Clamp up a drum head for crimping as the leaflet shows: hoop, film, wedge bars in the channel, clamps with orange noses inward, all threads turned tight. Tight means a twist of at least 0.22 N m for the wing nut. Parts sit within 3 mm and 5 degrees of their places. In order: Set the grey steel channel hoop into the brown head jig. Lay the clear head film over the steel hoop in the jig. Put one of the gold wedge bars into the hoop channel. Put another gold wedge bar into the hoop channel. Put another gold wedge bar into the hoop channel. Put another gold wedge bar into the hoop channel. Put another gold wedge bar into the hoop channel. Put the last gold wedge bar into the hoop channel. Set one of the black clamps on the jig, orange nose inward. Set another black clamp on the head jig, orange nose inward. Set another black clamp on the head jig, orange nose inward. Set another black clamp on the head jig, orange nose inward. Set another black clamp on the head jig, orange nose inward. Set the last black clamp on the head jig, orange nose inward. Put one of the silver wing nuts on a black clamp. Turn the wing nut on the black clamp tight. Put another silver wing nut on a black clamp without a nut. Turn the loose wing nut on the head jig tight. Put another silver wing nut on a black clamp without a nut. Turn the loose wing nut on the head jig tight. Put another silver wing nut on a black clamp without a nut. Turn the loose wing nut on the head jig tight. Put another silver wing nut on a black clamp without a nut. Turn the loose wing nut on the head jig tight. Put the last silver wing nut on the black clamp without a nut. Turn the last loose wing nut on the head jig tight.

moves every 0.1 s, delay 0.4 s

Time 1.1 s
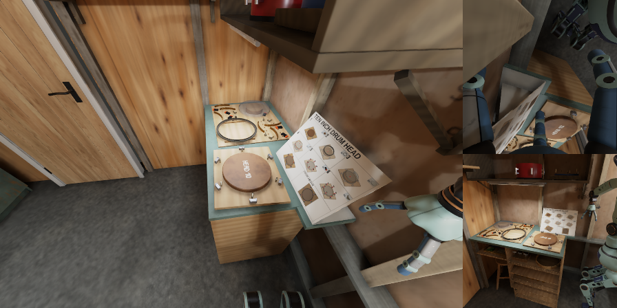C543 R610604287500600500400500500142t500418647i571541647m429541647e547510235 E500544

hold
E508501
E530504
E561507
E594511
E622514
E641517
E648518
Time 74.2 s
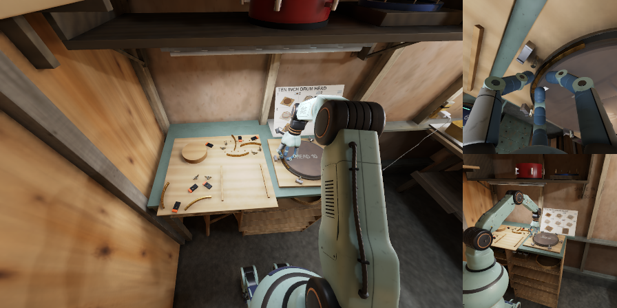C550 R576660383494598483599508514021t500481646i516510646m484509646e568556319 E495550

hold
R503502490502492501500
R505504478506482501500
R507504467509474501500
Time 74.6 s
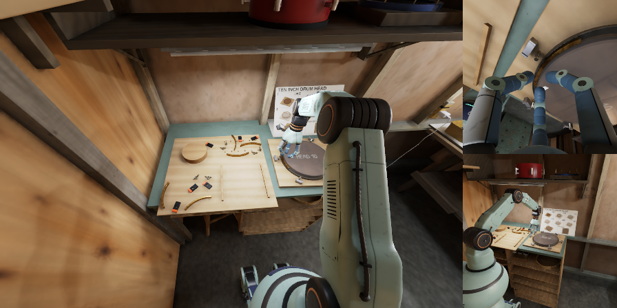C550 R576655383494598483599508514021t500481646i516510646m484509646e568553317 E495550

R508506461510470500500
R508508463509471499500
R507510470507475498500
R504515483504485499500
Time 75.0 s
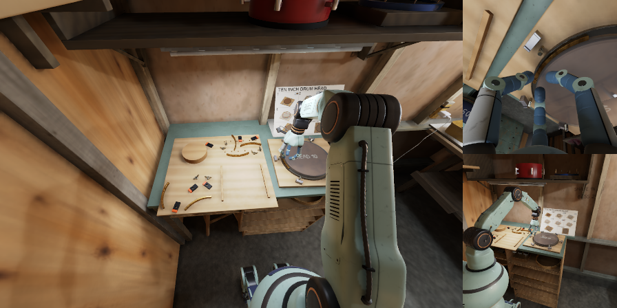C550 R577656378495599486596508527021t500481646i516510646m484509646e568548314 E495550

R501517495
R500512501499501500500
R498505503499502500500
R497501502500503500500
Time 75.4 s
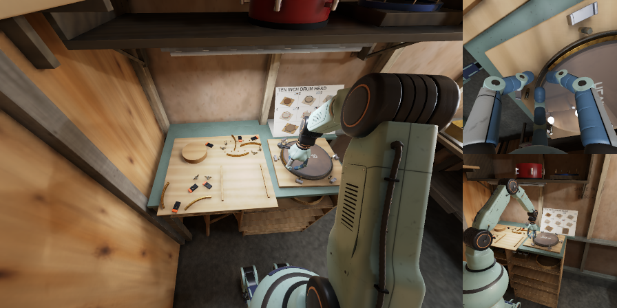C550 R581660364500600499576501565021t500481646i516510646m484509646e568536304 E495550

R498500502
R499500502500501500500
hold
R500497500
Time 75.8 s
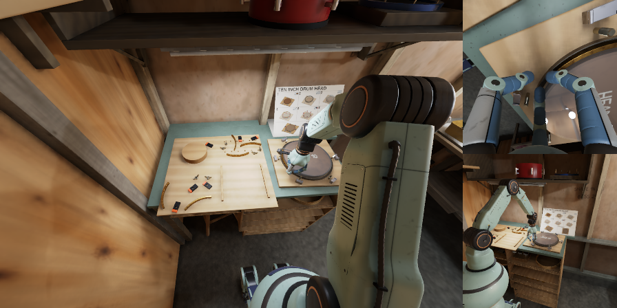C550 R581665363500600499574501567021t500481646i516510646m484509646e568538306 E495550

R501493499
R500485500
R499479501
R499485501
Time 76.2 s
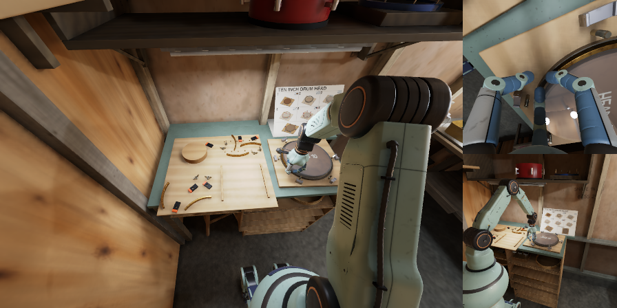C550 R581665363500600500575500566021t500481646i516509646m484509646e568538306 E495550

hold
hold
hold
R502508498500499500500
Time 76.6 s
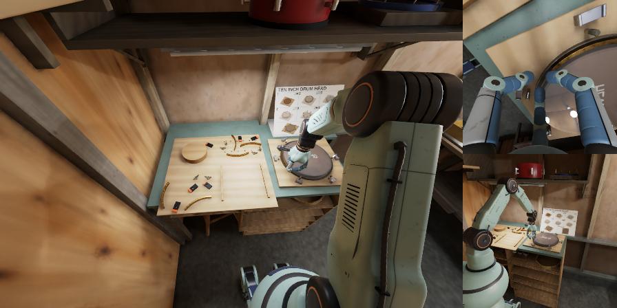C550 R580658364500600500575500566021t500481646i516510646m484509646e567534303 E495550

R503516497500498500500
R502517499
R500514501
R498508502500501500500
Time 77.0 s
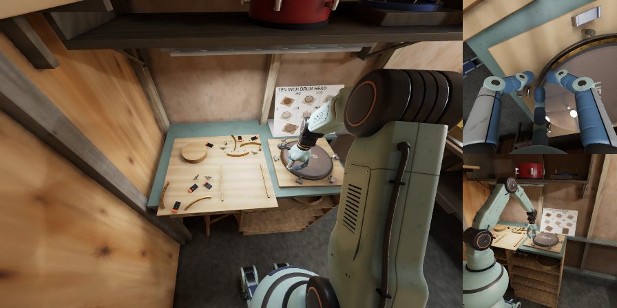C550 R581658364500600500575500566021t500481646i516510646m484509646e567535303 E495550

R498503502500502500500
R499500501
hold
R500497500
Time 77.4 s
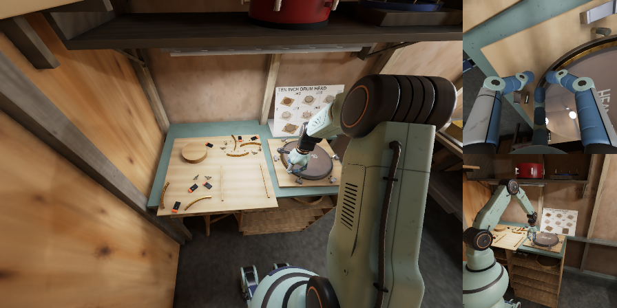C550 R581664363500600499574501567021t500481646i516510646m484509646e568538306 E495550

R500493499
R500485500
R500479501
R500485501
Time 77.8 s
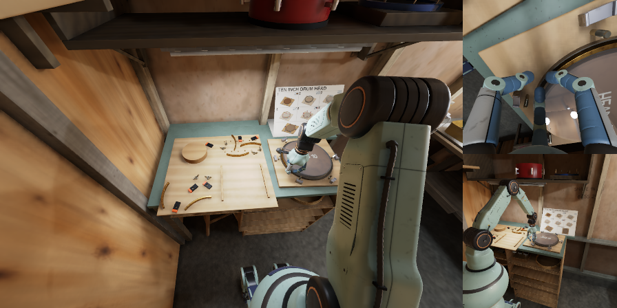C550 R581665364500600499575501566021t500481646i516510646m484509646e568538306 E495550

hold
hold
hold
R498490500
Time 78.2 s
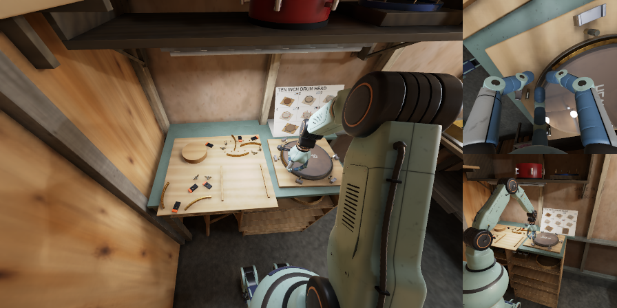C550 R581659364500600500575500566021t500481646i516510646m484509646e567535303 E495550

R493482503500498500500
R478485509500492500500
R462494517500486500500t500498500i502501500m498501500
R451501522500482500500
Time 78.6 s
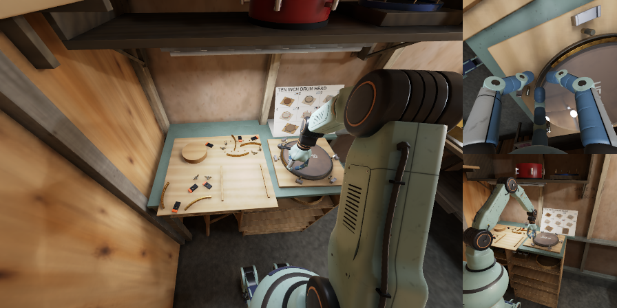C550 R581657364500600499575501566021t500481646i516510646m484509646e567534302 E495550

R448504523500481500500
R447504522500482500500
R447503523500482501500
R448503523500483501500
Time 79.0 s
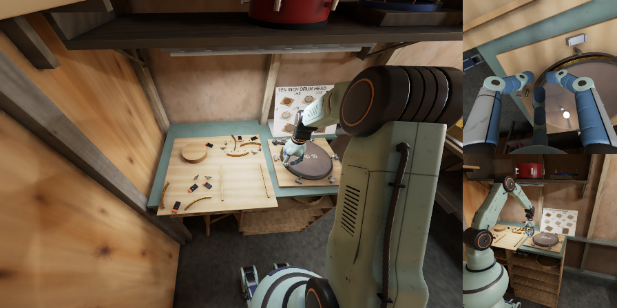C550 R571652368500600499568500574022t500481646i516510646m484509646e562533302 E495550

R448505523501483501500
R447507523501484501500
R448510522500485501500
R452513521500486500500
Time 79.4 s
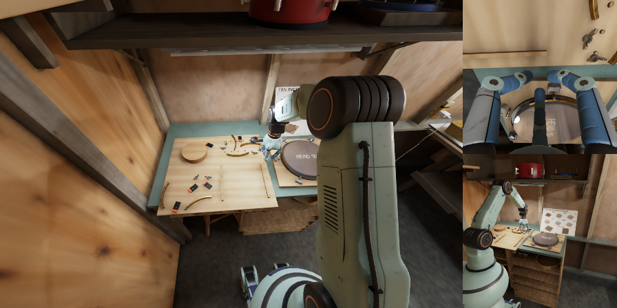C550 R548653378501600499544501590025t500479646i518511646m482510646e552539308 E495550

R456514519501487500500
R465511515501490501500
R477507510500494501500
R490503505500497501500
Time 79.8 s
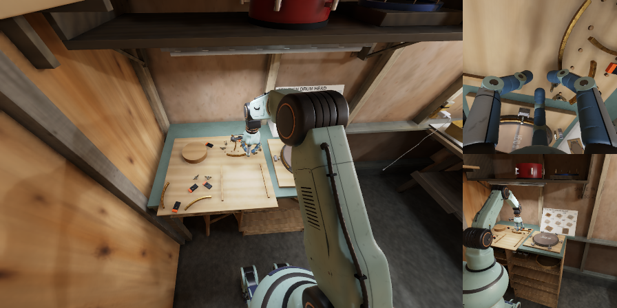C550 R524656388500600499521501598025t500479646i518511646m482510646e541550315 E495550

R498501501
hold
hold
R500507500
